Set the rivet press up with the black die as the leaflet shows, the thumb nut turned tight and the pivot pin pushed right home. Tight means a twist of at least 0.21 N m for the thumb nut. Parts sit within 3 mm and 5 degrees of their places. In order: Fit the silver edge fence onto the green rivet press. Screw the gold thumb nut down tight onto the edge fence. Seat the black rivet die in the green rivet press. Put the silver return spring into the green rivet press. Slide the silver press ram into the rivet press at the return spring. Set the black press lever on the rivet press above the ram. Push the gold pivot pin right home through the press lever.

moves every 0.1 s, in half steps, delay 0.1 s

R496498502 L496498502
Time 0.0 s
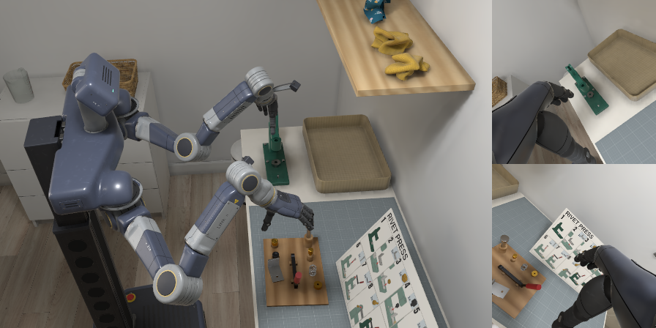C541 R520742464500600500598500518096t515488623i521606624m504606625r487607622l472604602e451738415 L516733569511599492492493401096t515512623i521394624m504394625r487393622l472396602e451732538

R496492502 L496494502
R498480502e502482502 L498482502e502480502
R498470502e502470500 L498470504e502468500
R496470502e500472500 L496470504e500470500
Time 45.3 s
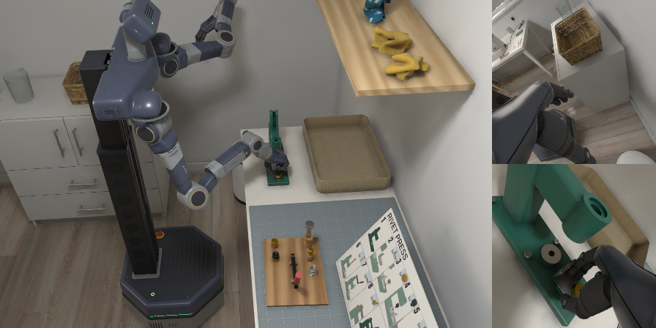C541 R519828613500600500588500547033t517525624i523572625m506574626r490540566l479539559e440799550 L449767792505599513597493521096t515512623i521394624m504394625r487393622l472396602e470734715

R512502465
R515502459m499492498
R511502459m499490497
R504502460i498494499m500492497
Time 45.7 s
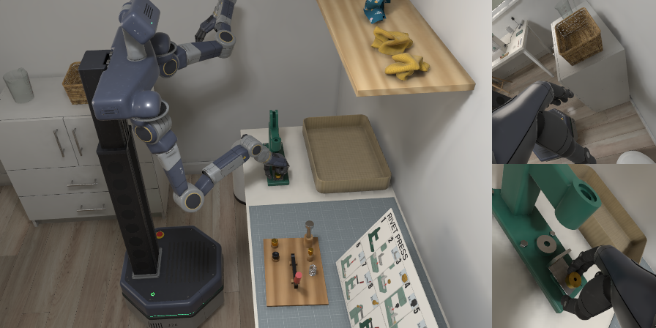C541 R522828607500600500588500547038t515523624i525578626m506573626r490540566l479539559e439798548 L449767792505599513597493521096t515512623i521394624m504394625r487393622l472396602e470734715

R500500474i498490499m500498500
Ri498488498m500502501
Ri499489498m500503501
Ri499489498
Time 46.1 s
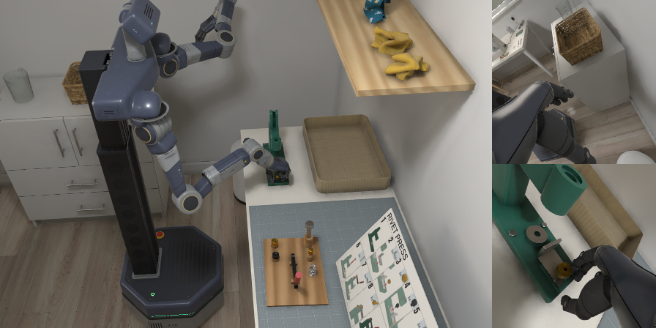C541 R523829603500600500589500547035t515523624i523575626m506570625r490540566l479539559e438799547 L449767791505599513597493521096t515512623i521394624m504394625r487393622l472396602e470734715

hold
R511500509i500491499
R537500524
R536498534
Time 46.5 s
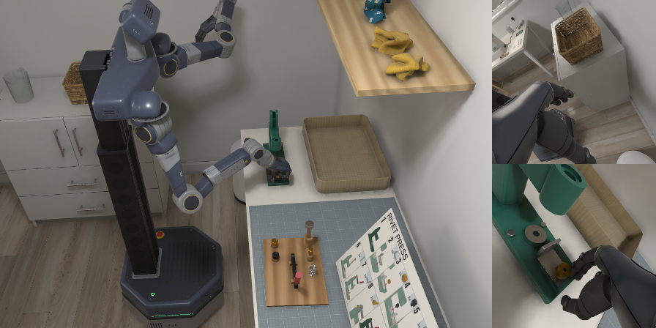C541 R525829604500600499589500546031t515523624i523566624m506571625r490540566l479539559e444797547 L449767792505599513597493521096t515512623i521394624m504394625r487393622l472396602e470734715

R512498533i501502500
R492498528i501506501
R484498529i501506501
R486498535t506503500i500504501
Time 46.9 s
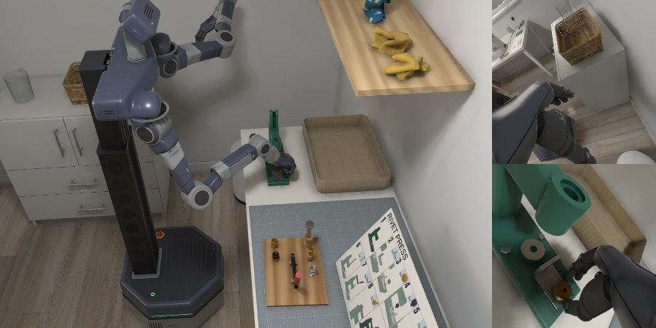C541 R528829611500600499588501547037t509518624i524568625m506571625r490540566l479539559e447795549 L449767792505599513597493521096t515512623i521394624m504394625r487393622l472396602e470734715

R492498538t508507500i500502500
R479500519t508511500
R451500487t505511499
R452500467t500502500e445522489
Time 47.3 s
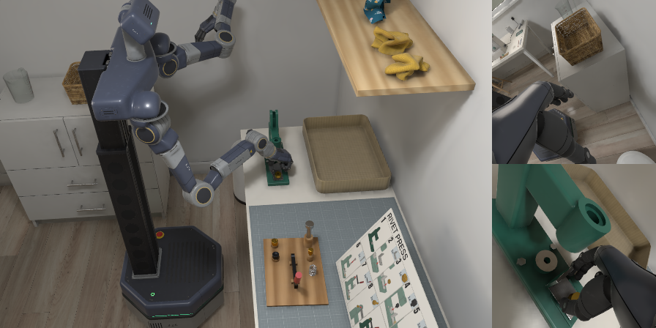C541 R524829616500600499588500547034t517523624i524573625m506571625r490540566l479539559e444797550 L449767792505599513597493521096t515512623i521394624m504394625r487393622l472396602e470734715

R476498466t498498500
R504498466t497497500
R514502463m499494499
R512502461m499491498
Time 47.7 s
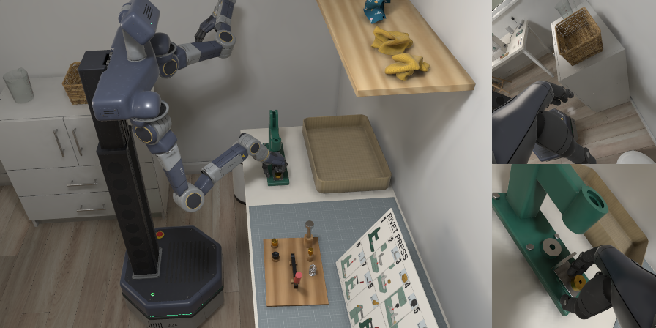C541 R520829610500600500588500547037t516523624i524572625m507578627r490540566l479539559e440798548 L449767792505599513597493521096t515512623i521394624m504394625r487393622l472396602e470734715

R509500456i499498500m499490498
R520500473i498493499m500492498
R542502503i497489499m500499500
R538500526i498491499m500503500
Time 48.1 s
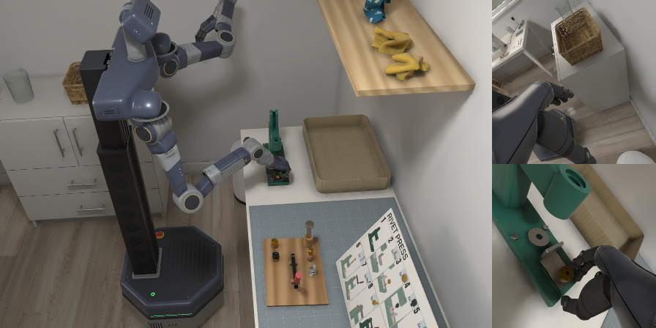C541 R525829605500600500588500547033t515522624i524573625m506568624r490540566l479539559e443797547 L449767792505599513597493521096t515512623i521394624m504394625r487393622l472396602e470734715

R512498533i500499500m500503501
R490498531i501502500
R484498531
R486498533t505504500m500501500
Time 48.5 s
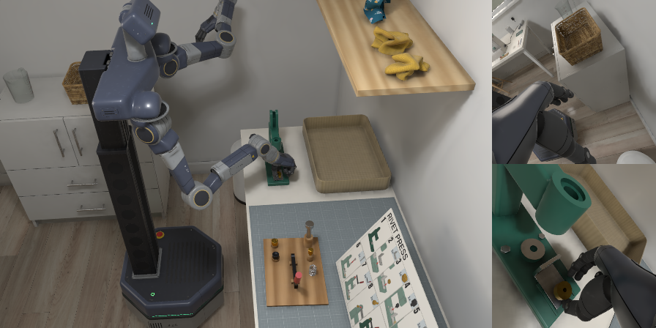C541 R527829611500600499588501547038t510517624i523570625m506571625r490540566l479539559e447795549 L449767792505599513597493521096t515512623i521394624m504394625r487393622l472396602e470734715

R492498536t508508500
R479498517t507510500
R453498485t504510499e452518493
R452500467t499502500i500499500e445520489
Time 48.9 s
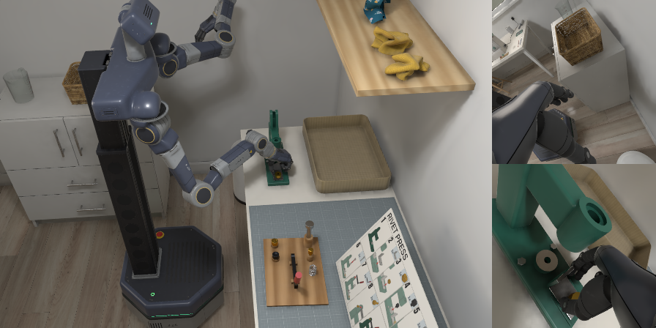C541 R524829616500600499588500547034t517523624i524573625m506572625r490540566l479539559e444797550 L449767792505599513597493521096t515512623i521394624m504394625r487393622l472396602e470734715

R478500469t498498500
R504500468
R514500463m500494499
R513502459t499499500m499491498
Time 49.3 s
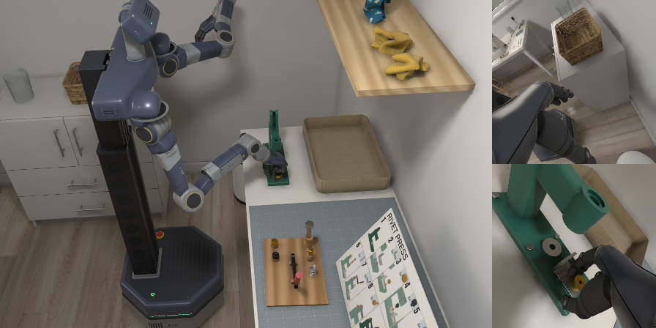C541 R520829610500600500588500547037t516523624i524572625m507578626r490540566l479539559e440798548 L449767792505599513597493521096t515512623i521394624m504394625r487393622l472396602e470734715

R509502456m499490498
R520500473m499493498
R542500503i498489499m500499500
R538498526i499492499m500503501
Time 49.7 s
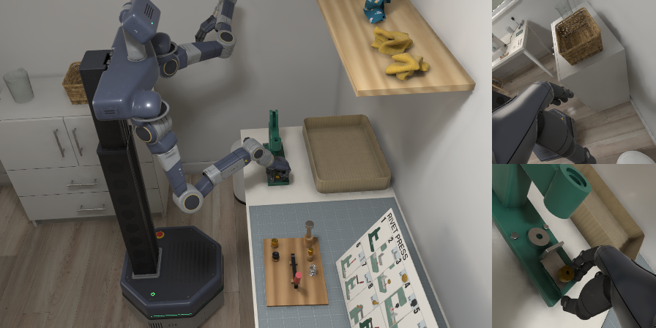C541 R525829605500600500588500547033t515522624i524573625m506568624r490540566l479539559e443797547 L449767792505599513597493521096t515512623i521394624m504394625r487393622l472396602e470734715

R512498533i500499500
R490500531
R484498531i500502500
R484498535t506503500
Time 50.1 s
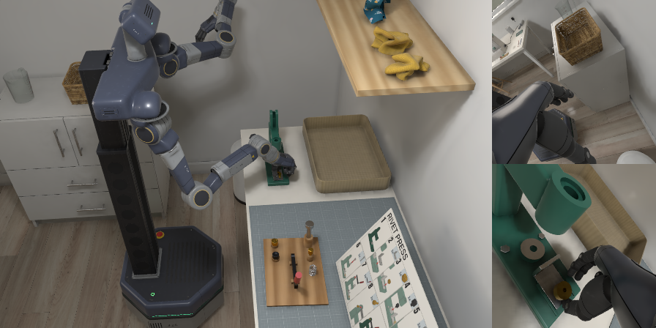C541 R528829611500600499588501547038t508518624i524570625m506571625r490540566l479539559e447795549 L449767792505599513597493521096t515512623i521394624m504394625r487393622l472396602e470734715

R492498536t509507500i500501500
R479500517t508511500
R451500487t505511499
R452500469t500503500e445520489
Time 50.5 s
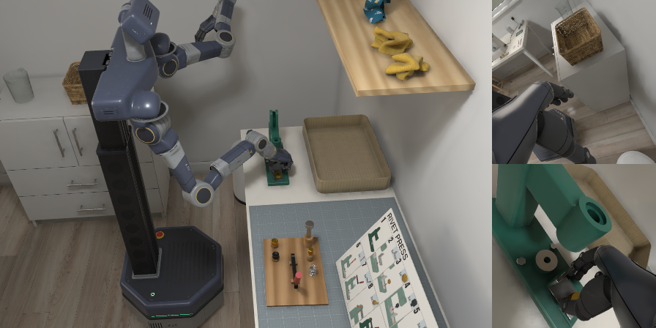C541 R524829616500600499588500547034t517523625i523572625m506571625r490540566l479539559e443797550 L449767792505599513597493521096t515512623i521394624m504394625r487393622l472396602e470734715

R478498469t498498500
R504498466t497497500
R514502463m500494499
R513502459m499491498
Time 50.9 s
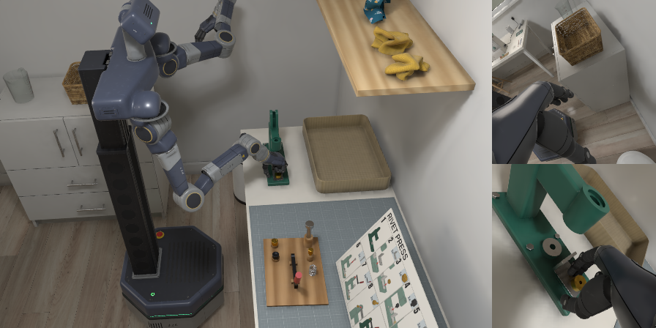C541 R520829610500600500588500547037t516523624i524572625m507578627r490540566l479539559e440798548 L449767792505599513597493521096t515512623i521394624m504394625r487393622l472396602e470734715

R509500456m499491498
R520500475i498493500m500493498
R542500505i498489499m500499500
R538500526i499492499m500502500
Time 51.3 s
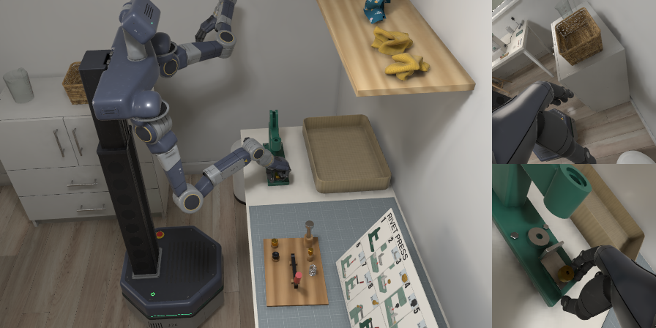C541 R525829605500600500588500547033t515522624i524573626m506568625r490540566l479539559e443796547 L449767792505599513597493521096t515512623i521394624m504394625r487393622l472396602e470734715

R512498533i500499500m500503501
R490498531i500502500
R484498531
R484498535t506504500
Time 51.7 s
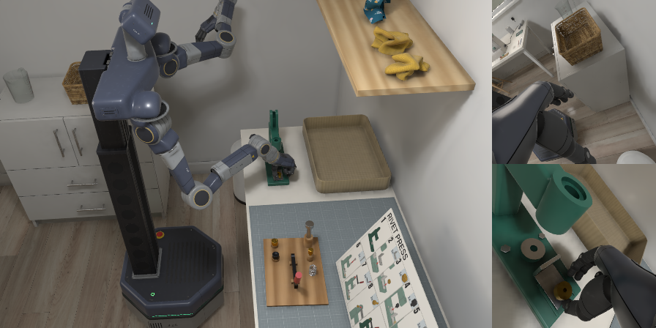C541 R528829611500600499588501547038t508518624i523570625m506571625r490540566l479539559e447795549 L449767792505599513597493521096t515512623i521394624m504394625r487393622l472396602e470734715

R492498536t509508500
R479500517t509511500
R451500487t505511499
R452498469t500503500e444522491
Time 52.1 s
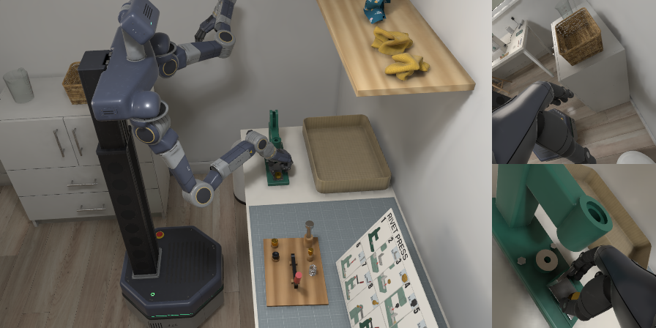C541 R524830616500600499588500547033t517523624i523572625m506571625r490540566l479539559e443797550 L449767792505599513597493521096t515512623i521394624m504394625r487393622l472396602e470734715

R478498469t498498500i501497500e473508488
R504500466t497497500e495500490
R512502463m499494498
R512502461m499491498
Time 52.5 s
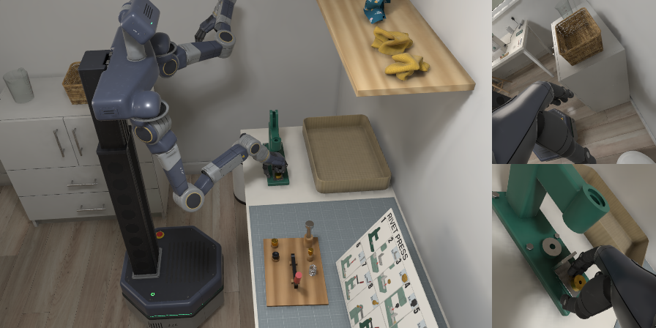C541 R520829610500600500588500547037t516523624i524572625m507578627r490540566l479539559e439798548 L449767792505599513597493521096t515512623i521394624m504394625r487393622l472396602e470734715

R511500457m499490497
R520500473i498493499m500493498
R542500505i498490499m500499500
R538500526i499492499m500502501
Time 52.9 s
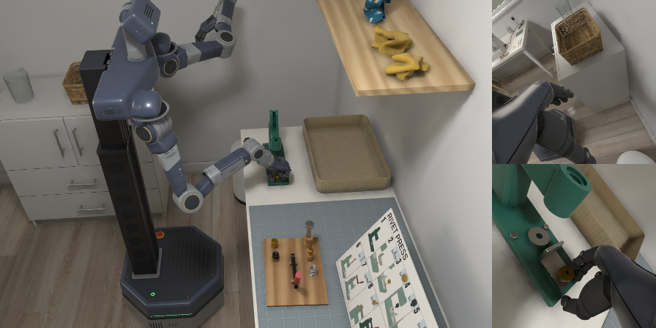C541 R525830605500600500588500547033t515523624i524573625m506568624r490540566l479539559e443797547 L449767792505599513597493521096t515512623i521394624m504394625r487393622l472396602e470734715

R510498533i500498500m500503501
R490498531i500501500
R484498531i500502500
R486498533t505504500i500502500
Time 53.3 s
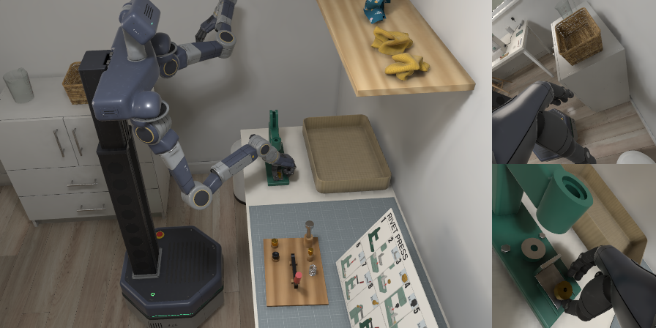C541 R528830611500600499588501547038t510517624i524570625m506571625r490540566l479539559e447795549 L449767792505599513597493521096t515512623i521394624m504394625r487393622l472396602e470734715

R492498536t508507500
R491498521t508510500
R480498493t505511499
R480500471t500503500
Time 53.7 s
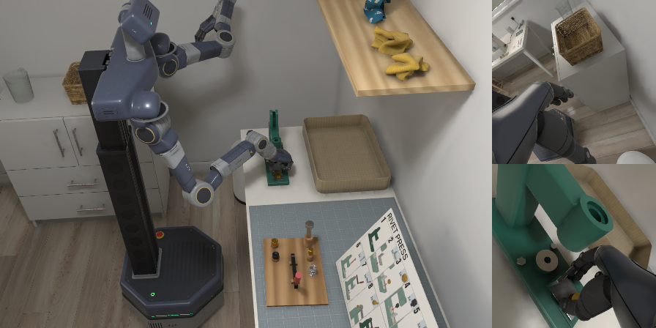C541 R525830617500600499588500547034t517523624i524572625m506571625r490540566l479539559e446796550 L449767792505599513597493521096t515512623i521394624m504394625r487393622l472396602e470734715

R490500463t498499500e481506485
R500498470t497497500
hold
R500500498
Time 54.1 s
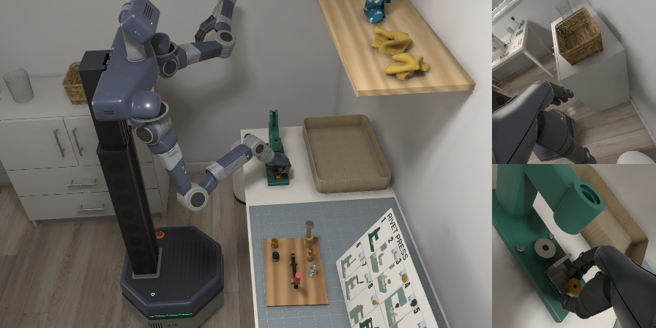C541 R524829611500600500588500547033t516523624i524571625m506571625r490540566l479539559e443797548 L449767792505599513597493521096t515512623i521394624m504394625r487393622l472396602e470734715

hold
hold
R496496498
R498494496502500500500
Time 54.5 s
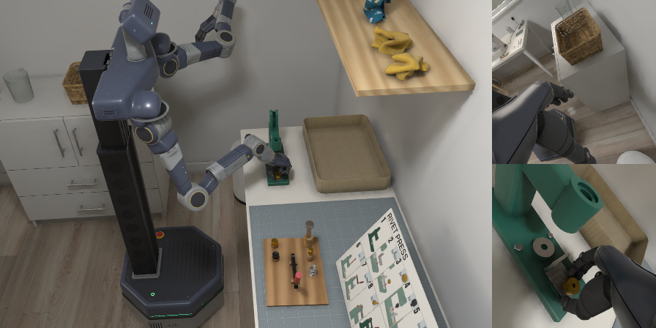C541 R524830611500600499588500547034t515522624i523571625m506571625r490540566l479539559e444797548 L449767792505599513597493521096t515512623i521394624m504394625r487393622l472396602e470734715

R500494496
hold
R498498498
hold
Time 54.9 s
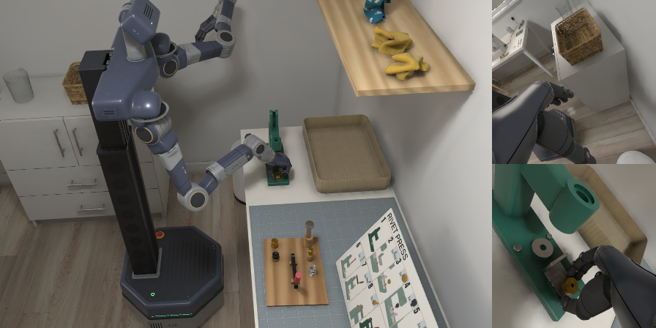C541 R524829610500600500588500547034t515522624i523571625m506571625r490540566l479539559e444797548 L449767792505599513597493521096t515512623i521394624m504394625r487393622l472396602e470734715

hold
hold
hold
R498500496
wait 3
Rt500509500i500492500m500491500
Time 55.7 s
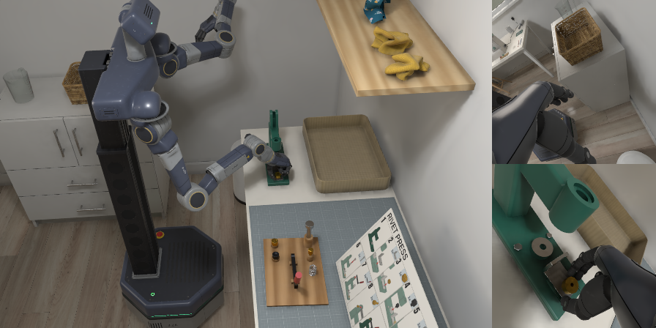C541 R524829610500600500588500547034t515522624i523571625m506571625r490540566l479539559e443797548 L449767792505599513597493521096t515512623i521394624m504394625r487393622l472396602e470734715

Rt500512500i500489500m500488500
Rt500511500i500489500m500489500
Rt501508498i499497499m500497498r500500499l500500499
Rt502521492i498492496m499492495r500500497l500500497
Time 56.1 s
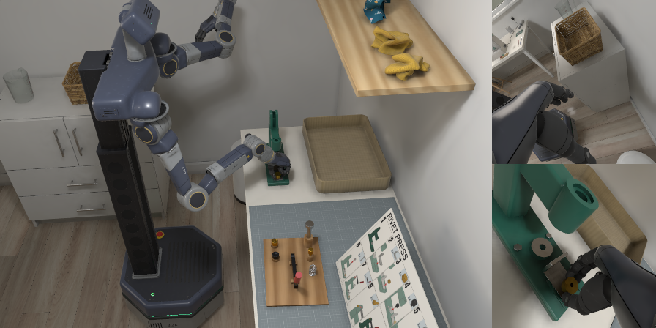C541 R524829610500600500588500547021t515528625i524564626m506564626r490540566l479539559e443797548 L449767792505599513597493521096t515512623i521394624m504394625r487393622l472396602e470734715

Rt504533485i498486494m499487492
Rt504531486r500500497l501500497
Rt504531486i498483494m500485493r500500497l501501498
Rt504531487l501501498
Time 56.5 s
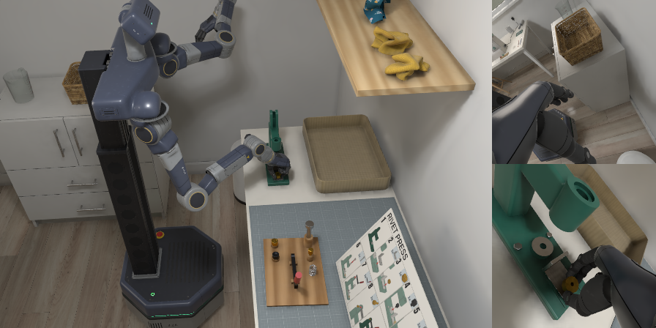C541 R524829610500600500588500547018t515531624i524564625m506563624r490540562l479540556e443797548 L449767792505599513597493521096t515512623i521394624m504394625r487393622l472396602e470734715

Rr500500497l500500498
hold
R498498500500510498500m499485494r500501497l500500498
R498496500500524498500
R498496500500532500500
